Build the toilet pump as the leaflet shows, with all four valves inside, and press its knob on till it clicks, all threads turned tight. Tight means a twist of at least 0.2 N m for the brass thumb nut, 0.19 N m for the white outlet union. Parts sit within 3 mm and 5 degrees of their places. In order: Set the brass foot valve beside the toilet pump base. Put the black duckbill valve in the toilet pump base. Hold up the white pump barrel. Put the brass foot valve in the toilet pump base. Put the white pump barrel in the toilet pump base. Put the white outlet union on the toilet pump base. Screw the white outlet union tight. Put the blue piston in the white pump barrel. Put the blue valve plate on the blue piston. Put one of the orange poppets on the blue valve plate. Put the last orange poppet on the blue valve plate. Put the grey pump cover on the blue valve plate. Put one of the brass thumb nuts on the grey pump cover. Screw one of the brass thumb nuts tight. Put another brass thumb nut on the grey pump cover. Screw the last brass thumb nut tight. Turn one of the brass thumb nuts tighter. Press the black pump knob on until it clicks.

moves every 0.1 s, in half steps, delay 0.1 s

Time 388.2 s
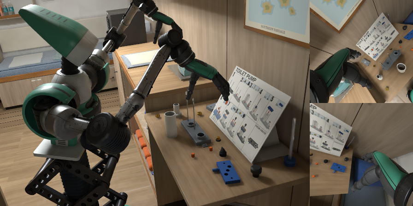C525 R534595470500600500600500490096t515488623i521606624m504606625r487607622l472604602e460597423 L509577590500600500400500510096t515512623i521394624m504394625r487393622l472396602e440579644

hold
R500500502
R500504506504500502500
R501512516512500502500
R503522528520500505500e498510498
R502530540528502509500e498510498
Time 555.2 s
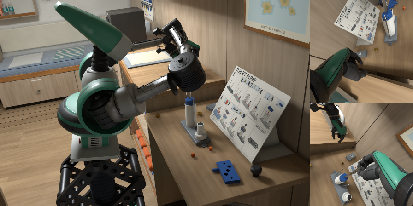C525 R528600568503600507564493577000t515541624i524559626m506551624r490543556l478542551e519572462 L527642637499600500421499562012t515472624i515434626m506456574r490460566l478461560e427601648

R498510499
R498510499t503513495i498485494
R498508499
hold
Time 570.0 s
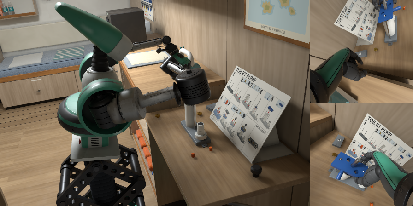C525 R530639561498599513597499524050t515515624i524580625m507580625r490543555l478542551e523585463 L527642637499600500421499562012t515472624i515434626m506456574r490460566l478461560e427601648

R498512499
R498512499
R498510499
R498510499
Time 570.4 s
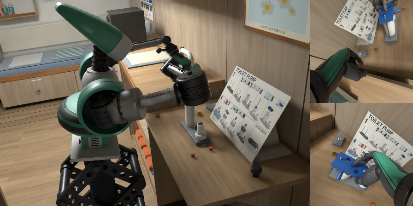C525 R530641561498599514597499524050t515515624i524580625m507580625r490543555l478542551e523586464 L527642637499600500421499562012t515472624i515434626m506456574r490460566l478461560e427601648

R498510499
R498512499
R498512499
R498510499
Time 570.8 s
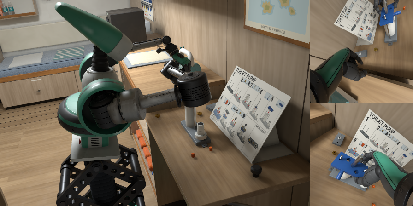C525 R530643561498599513597499524050t515515624i524580625m507580625r490543555l478542551e524587464 L527642637499600500421499562012t515472624i515434626m506456574r490460566l478461560e427601648

R497510501
R497508501
hold
R498500499
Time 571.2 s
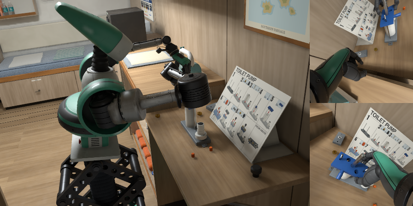C525 R530645561498599513597499524050t515515624i524580625m507580625r490543555l478542551e524588464 L527642637499600500421499562012t515472624i515434626m506456574r490460566l478461560e427601648

R498500499
hold
Rt501522496i498487499m500489498 Lt500503500i500497500
Rt500508499i499496499m500496499 Lt500505500i500495500
R498500499500502500500t500499500i500501500m500501500
Rt500499500m500501500
R500500500500500500500t500498500i500501500m500501500
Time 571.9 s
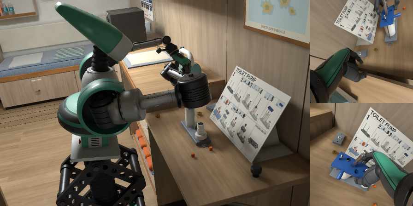C525 R530645561498599514597499524055t515513624i524582625m507583625r490543555l478542551e524588464 L527642637499600500421499562019t515477624i515430626m506456574r490460566l478461560e427601648

R500498500t500498500i500502500m500502500
Rt500493500i500505500m500505500r500499501l500499501
Rt500491500i500508500m500508500r500499502
R500496500t500494500i500505500m500505500r500498506l501498505 L500498496
R500480500i500501500m500501500r500499504l501499504e497482497 L497496480
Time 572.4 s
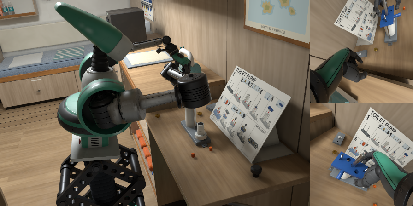C525 R530645561498599514597499524069t515505624i524589625m507589625r490542558l478541552e524588464 L527642637499600500421499562019t515477624i515430626m506456574r490460566l478461560e427601648

R501460498i500499500r500498507l501499506 L496490458
R500444496 L491478433497496501500
R498438489498498499500r500499505l500499504 L488468412497494503500
R498442461498490499500r500500502l500500502 L485458403494490504500
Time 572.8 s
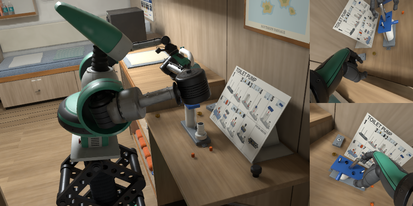C525 R530636560498599513597499524069t515505624i524588625m507588625r490540565l479539558e523584463 L525638625498600499420499560019t515477624i515430626m506456574r490460566l478461560e426600648

R497450428496480499500l500500501 L485452398492490505500
R495460400496472499500e474494381 L483448397489488507500
R493462388496468499500e461500370 L482448395489486507500
R490462385494466500500e448508365 L481450397489484507500e508496501
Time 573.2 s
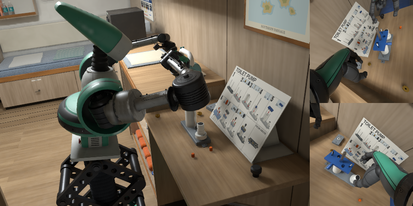C525 R529626543498599511591497540069t515505624i524588625m507588625r490540566l479539559e518582441 L522628604495600493415500553019t515477624i515430626m506456574r490460566l478461560e427599648

R489462387494462500500e434516373 L481454397488484508500e530492500
R489456391494460498500 L486460394486482508500e539488499
R489454391494460498500 L489472391486482508500
R491452392494460498500 L493484388485480507500
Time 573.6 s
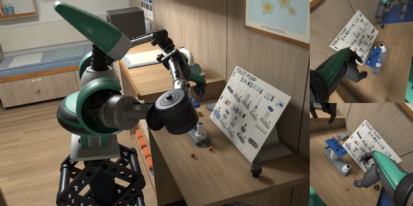C525 R527618520498600506578498563069t515505624i524588625m507588625r490540566l479539559e503586417 L519621583492598483409500542019t515477624i515430626m506456574r490460566l478461560e434597648

R491450392494460498500 L495496387483480506500
R490454390494462498500 L496514390483480504500
R490456390494464498500 L498528390485482505500
R492462397496468499500 L502544396485482505500
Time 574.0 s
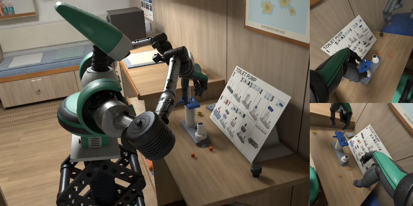C525 R525610501500600503561498579069t515505624i524588625m507588625r490540566l479539559e490591405 L518621563491596473405500531019t515477624i515430626m506456574r490460566l478461560e443597646

R493468410496474499500 L505554400486484503500e570510477
R497474433496482499500 L507566407487484501500e571518471
R497480456498488499500 L508574411489486500500e572524467
R500488477 L509582418491488501500
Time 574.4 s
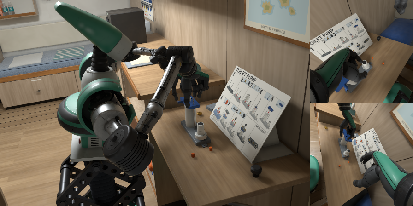C525 R524604484502600501547498588069t515505624i524588625m507588625r490540566l479539559e475595398 L519635540493593463402500520019t515477624i515430626m506456574r490460566l478461560e462600640

R500494489499496502500 L510584423491490501500
L512588428494492500500
L511592430494494498500
R500500500 L510596433
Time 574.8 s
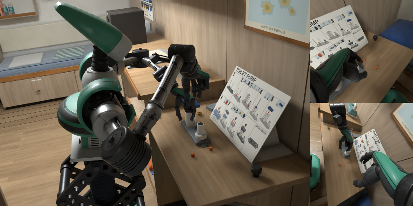C525 R524603482501600501546499589069t515505624i524588625m507588625r490540566l479539559e475595397 L521649526494591459401500515019t515477624i515430626m506456574r490460566l478461560e472607633

L511596436e542558445
L512590445500498500500e535550447
L511580453e526546454
L507560469e514538467
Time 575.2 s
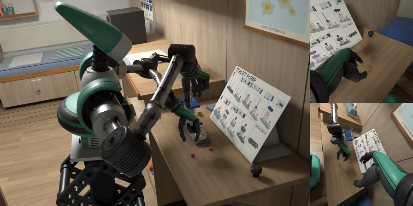C525 R524603482501600501546499589069t515505624i524588625m507588625r490540566l479539559e475595397 L523669512494590457401500514019t515477624i515430626m506456574r490460566l478461560e482621620

L507540481e508524478
L505520493501498498500
L501510496
hold
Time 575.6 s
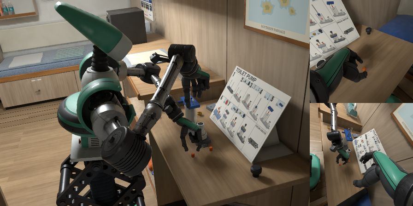C525 R524603482501600501546499589069t515505624i524588625m507588625r490540566l479539559e475595397 L524675509495590457401501514019t515477624i515430626m506456574r490460566l478461560e483624617

L502500501
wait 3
L500512500t500498500i500502500
L502522501t500493499i500507499m500500499r500500499l500500499
L500526500t500499500i500502500m499500500r500499500l501500500
